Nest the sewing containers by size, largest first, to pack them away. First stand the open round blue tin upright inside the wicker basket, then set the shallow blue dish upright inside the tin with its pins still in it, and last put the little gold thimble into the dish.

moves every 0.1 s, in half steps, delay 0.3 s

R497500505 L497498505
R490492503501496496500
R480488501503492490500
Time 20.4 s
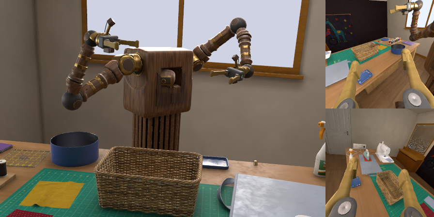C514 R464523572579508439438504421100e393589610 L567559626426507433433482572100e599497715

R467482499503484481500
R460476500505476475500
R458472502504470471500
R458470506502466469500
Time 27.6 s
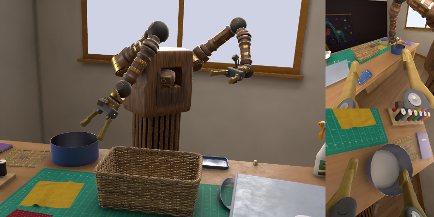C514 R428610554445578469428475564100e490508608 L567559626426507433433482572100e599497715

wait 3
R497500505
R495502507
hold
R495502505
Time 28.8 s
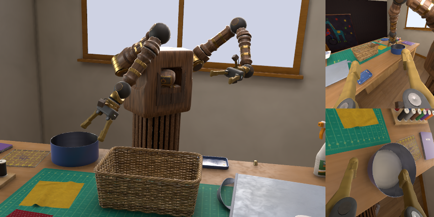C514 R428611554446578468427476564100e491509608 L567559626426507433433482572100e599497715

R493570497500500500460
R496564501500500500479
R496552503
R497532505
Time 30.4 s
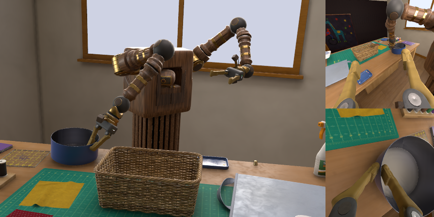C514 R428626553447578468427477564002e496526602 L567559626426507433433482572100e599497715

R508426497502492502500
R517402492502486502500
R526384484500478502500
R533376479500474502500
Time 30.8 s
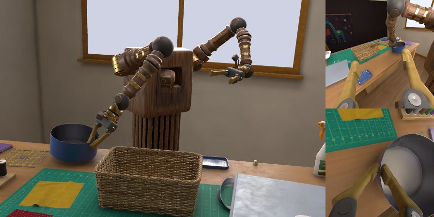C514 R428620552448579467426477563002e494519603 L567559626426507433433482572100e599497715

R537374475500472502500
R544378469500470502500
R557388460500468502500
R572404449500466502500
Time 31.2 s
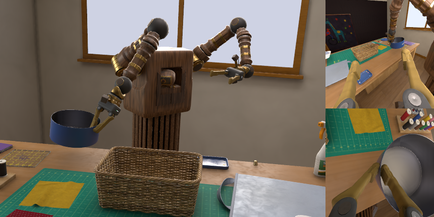C514 R434601549452579461418476552002e486499613 L567559626426507433433482572100e599497715

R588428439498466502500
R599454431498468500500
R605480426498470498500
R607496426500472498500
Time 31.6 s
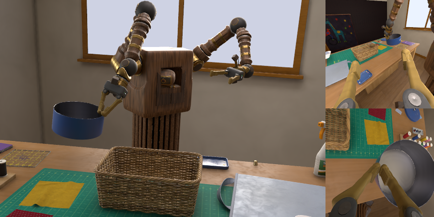C514 R445584541460578453410475536000e472485622 L567559626426507433433482572100e599497715

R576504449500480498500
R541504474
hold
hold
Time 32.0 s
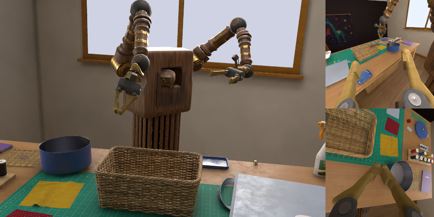C514 R462582528468579447405476521000e469486617 L567559626426507433433482572100e599497715

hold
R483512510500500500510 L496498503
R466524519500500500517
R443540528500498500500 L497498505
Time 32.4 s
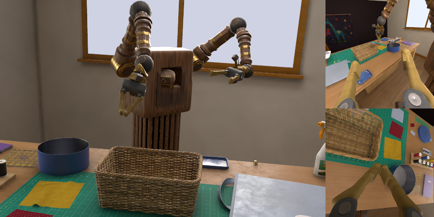C514 R464582527469579446405476520000e469487616 L567559626426507433433482572100e599497715

R428554534500498500529
R413566541500496500500
R406574546500496500540
R402578548500496500531
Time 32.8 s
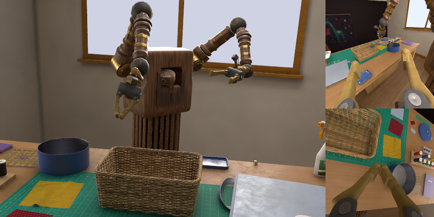C514 R457588530470579446405476519000e472488616 L567559626426507433433482572100e599497715

R404576546e592624449
R409578543500498500500e560624441
R415578540e531616437
R428582534498498500500e518612441
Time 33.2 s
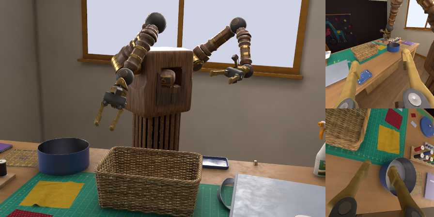C514 R441600537471579446404477517044e491504612 L567559627426507433433482572100e599497716

R445582528e513606450
R466580519e507594461
R481572511e510582474
R491560507
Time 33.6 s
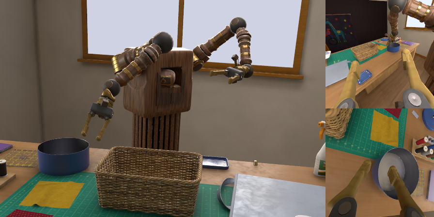C514 R429613543471578445404477517044e495523603 L567559626426507433433482572100e599497716

R497546505
R497528505
hold
hold
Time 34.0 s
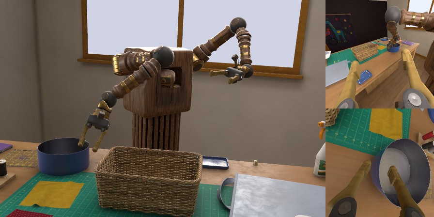C514 R427623544471578445404477517044e496533599 L567559626426507433433482572100e599497715

hold
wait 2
R499500504502500500460
R499500504502500500460
R499500504500500500460
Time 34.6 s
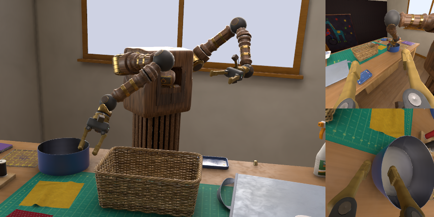C514 R427626544471578445404476517044e496537598 L567559626426507433433482572100e599497715

R498500502500500500473
hold
hold
R499488504
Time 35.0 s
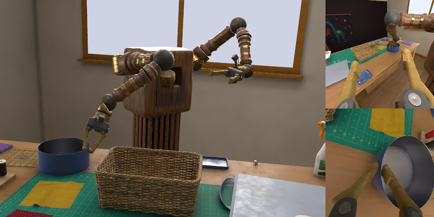C514 R427626543471578445404476516004e496537598 L567559626426507433433482572100e599497715

R498470502
R500448502
R500430502
R501428504
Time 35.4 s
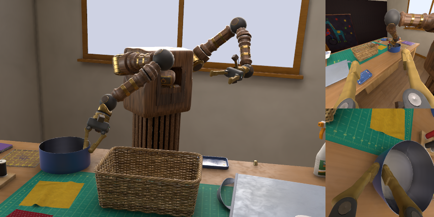C514 R427624543472579445404477516004e496534598 L567559626426507433433482572100e599497715

R500438502
R498456502
hold
hold
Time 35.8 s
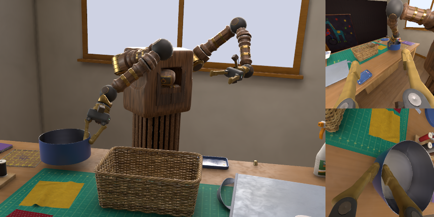C514 R428613543472579445404477517004e494522602 L567559626426507433433482572100e599497715

hold
R499498506
R499498506501500504500
hold
hold
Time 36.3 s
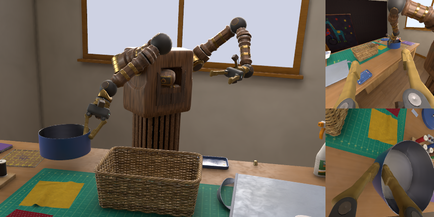C514 R428611543472579445404477517004e493519603 L567559626426507433433482572100e599497715

R506482499500498502500
R517462492500496502500
R532436483500494502500
R543420478501492504500
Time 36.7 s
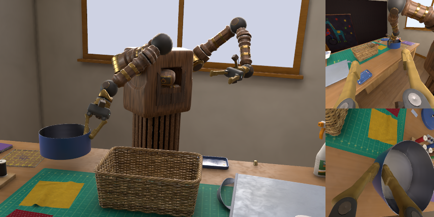C514 R428610543471578445404476516004e494519603 L567559626426507433433482572100e599497715

R553412472501490504500
R560414469502488502500
R568422464502488502500
R580426452498486502500
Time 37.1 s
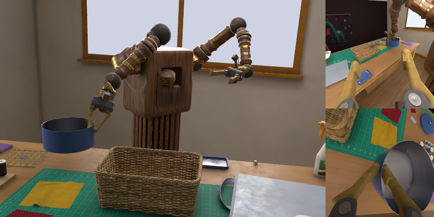C514 R435599539473579445404476513004e490505610 L567559626426507433433482572100e599497715

R593434440494484501500
R600448439494484501500
R605470441498486500500
R605488441500488500500
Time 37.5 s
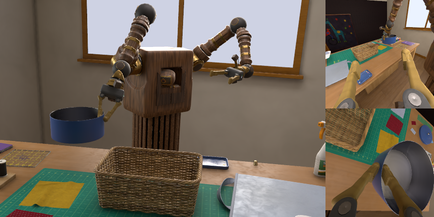C514 R448586531476579443403475506004e467486616 L567559626426507433433482572100e599497715

R603500441500488502500
R603506441498486502500
R603508443498486502500
R605508443498488502500
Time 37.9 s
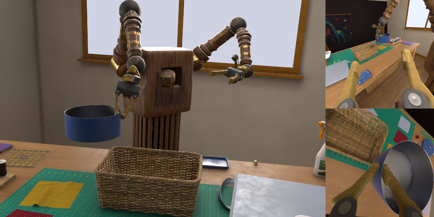C514 R466583520480579441403475499004e457488610 L567559626426507433433482572100e599497715

R603506443498488502500
R603506443498488502500
R601506443498488502500
R597506446498488500500
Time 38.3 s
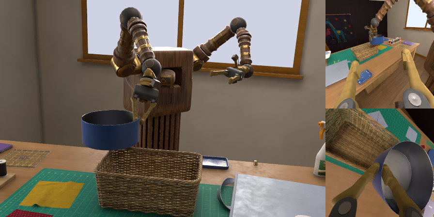C514 R484585509484579440403475493004e461497601 L567559626426507433433482572100e599497716

R586506453498488500500
R573504461498490502500
R557502474498492502500
R542500484
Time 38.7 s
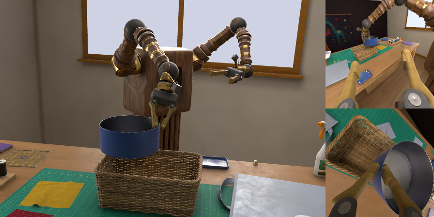C514 R501586499488579440404475487004e467509594 L567559626426507433433482572100e599497716

R523498495498496502500
hold
hold
hold
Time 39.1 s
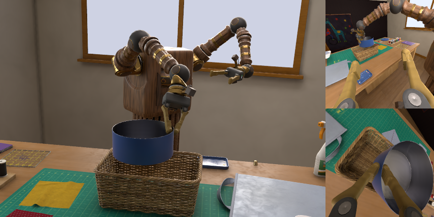C514 R510587493490579440404475484004e472518590 L567559626426507433433482572100e599497716

R495494509496500503500
hold
hold
hold
